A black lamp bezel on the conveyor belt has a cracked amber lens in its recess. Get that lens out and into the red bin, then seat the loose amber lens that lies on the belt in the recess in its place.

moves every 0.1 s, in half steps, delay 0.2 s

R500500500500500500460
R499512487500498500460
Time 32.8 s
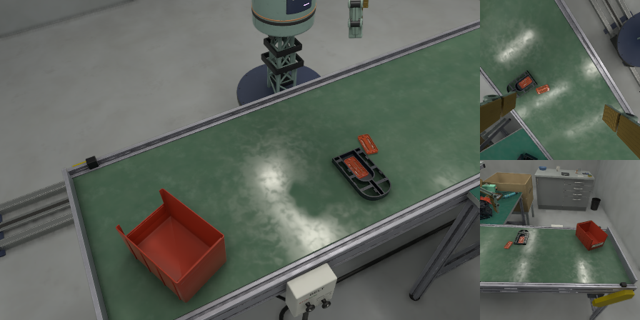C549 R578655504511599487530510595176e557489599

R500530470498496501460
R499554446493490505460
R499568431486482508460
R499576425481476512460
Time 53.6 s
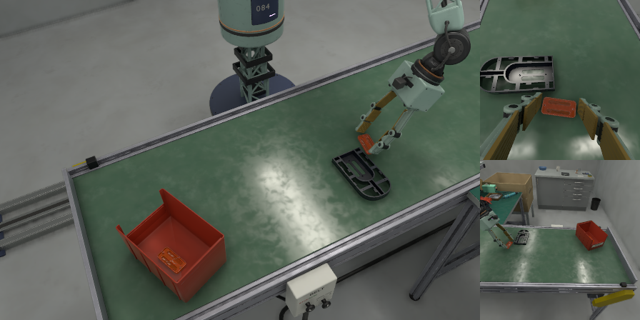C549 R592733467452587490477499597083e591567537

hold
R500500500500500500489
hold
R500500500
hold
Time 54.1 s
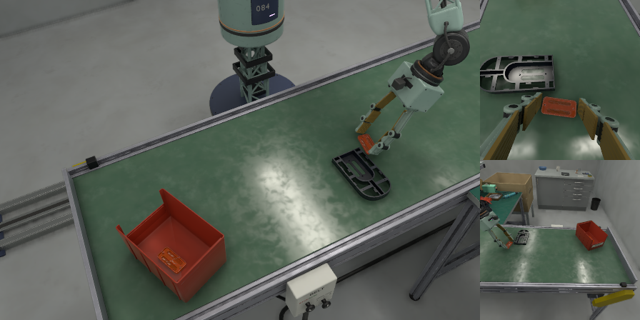C549 R592733467452587489477499597077e591567537

hold
hold
R500498500
R500492500
R500484500
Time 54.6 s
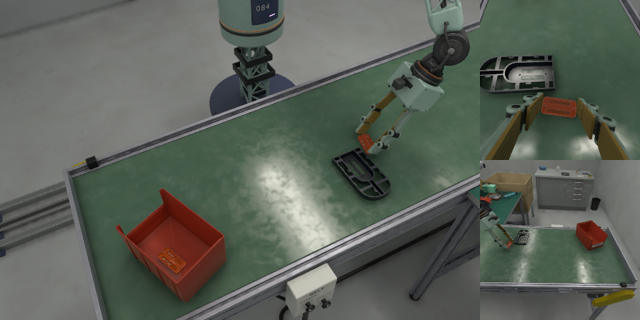C549 R592733467452587489477499597076e591567537

R500470500
R500460500
R500464500
R500476500
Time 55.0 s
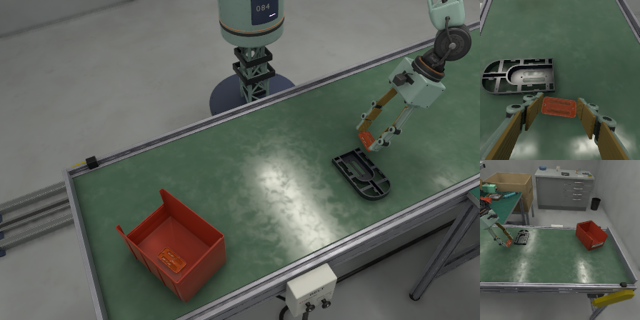C549 R592727467453587489477500597076e590562539

hold
R500496500
R500500500500502500500
R500500500
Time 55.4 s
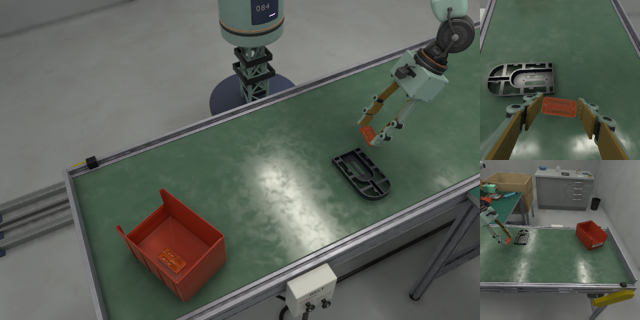C549 R592724467453587490477499597076e590560540

R500500500500500500500
R498500496
R488496481500496500500
R477492462500492500500
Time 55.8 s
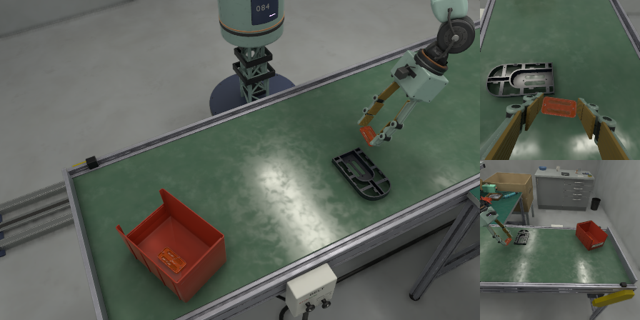C549 R592724467453587490478499598076e589560539

R464488439500484500500
R455488424499476498500
R451496421497474499500
R456506425496476500500
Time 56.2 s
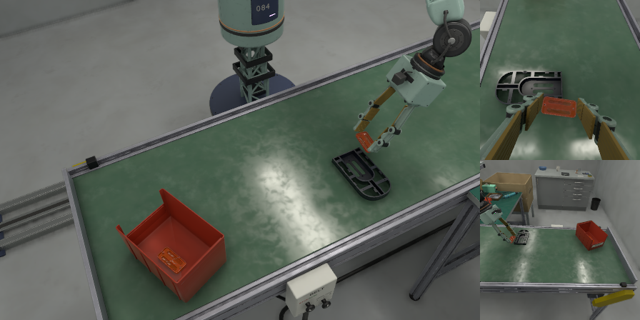C549 R585722455454588486467498595076e583560535

R471524447496486502500
R484536472496494502500
R496536491
R501528497
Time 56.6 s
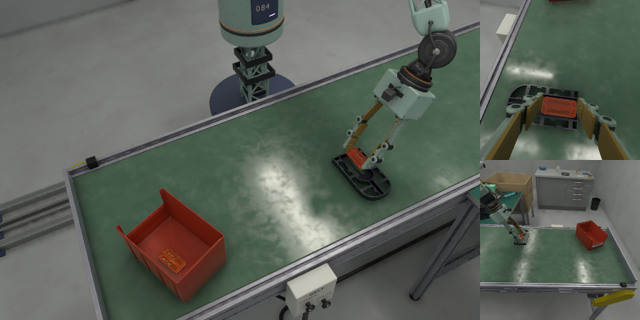C549 R578726444456588481458498591076e578565530

R503518501
R501514502
R501508502
R500504500
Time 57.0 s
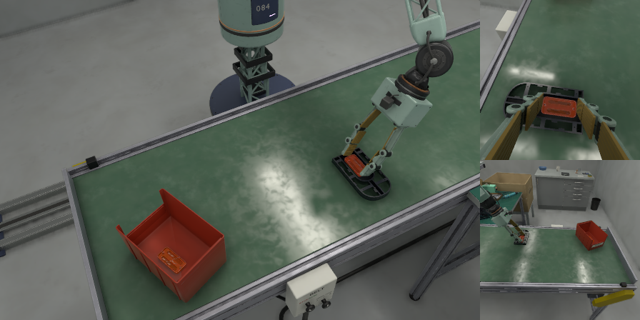C549 R578730443456587479457500590076e579568529

hold
hold
R500502500
hold
R500506500
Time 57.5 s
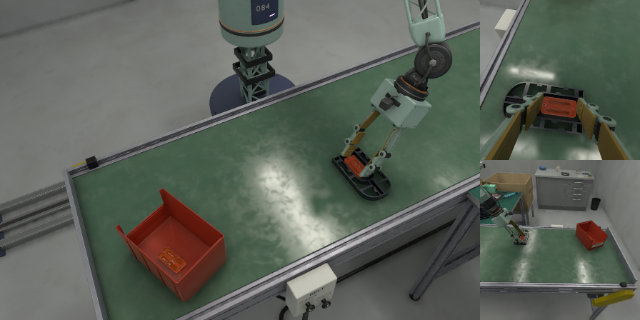C549 R578731443456587479457500590076e579568529

R501506502
R500510500
R500512500
R500516500
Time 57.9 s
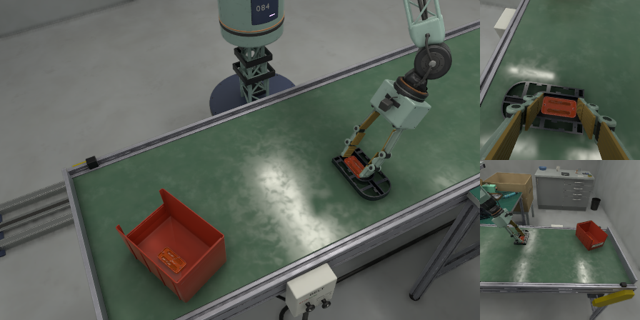C549 R578732443456587479457500590076e579569529

R500516500
R500516500502500499500
R500516500
hold
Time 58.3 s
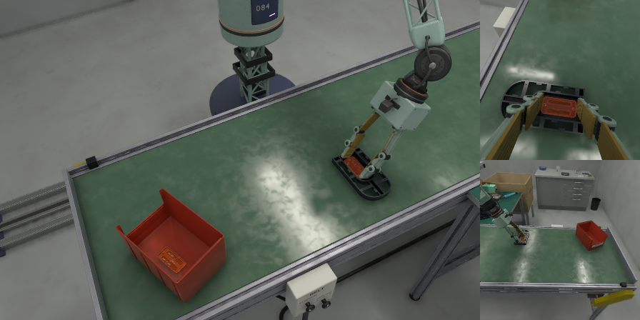C549 R578733443455587479457500590077e580570529

hold
R500508500
R500500500500500500510
R500500500500500500504
hold
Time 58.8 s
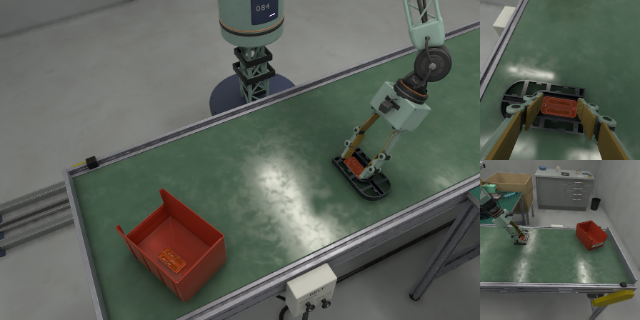C549 R578733443455587480457499590076e580570529

hold
hold
hold
R499498498502500499500
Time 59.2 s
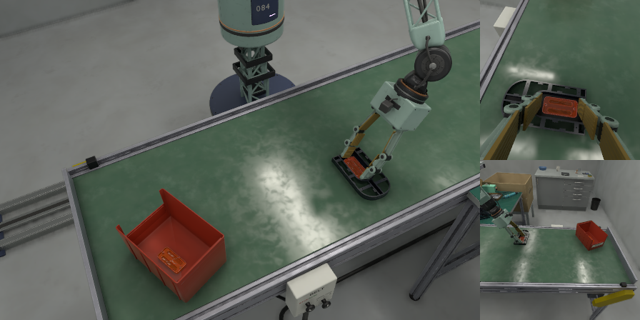C549 R578733443455587479457499590081e580570529

R501500497510500504500
R502500495518500507500
R503498497514500507500
R498492501
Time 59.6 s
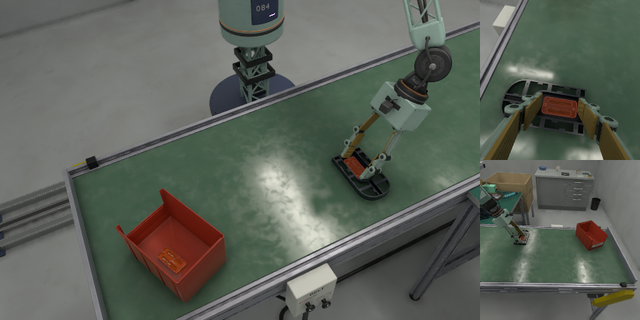C549 R579732443453587485457493590080e580573527

R498476501
R502456499
R509434505
R519418509
